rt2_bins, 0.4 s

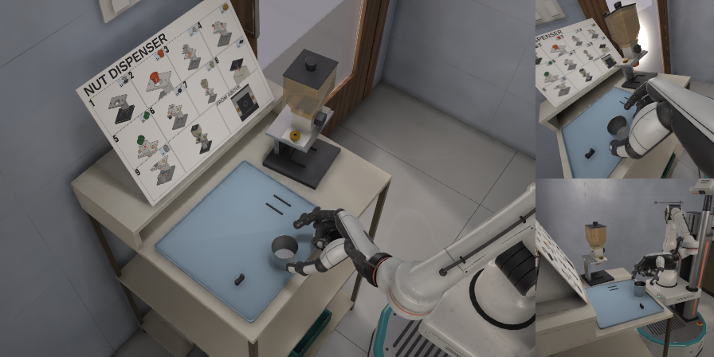R 458 341 81, 70 42 -59, 51 -86 -1, 56, tips 21 14 176, 22 119 178, 9 62 105, -14 57 94, -30 56 85. Camera 114 838 1138, 38 -45 -81, -76 -65 0

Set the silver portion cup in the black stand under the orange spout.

0 134 131 119 128 126 128 166 128 132 128 127 123 128 128 128 128 128 128 128 128 128 128
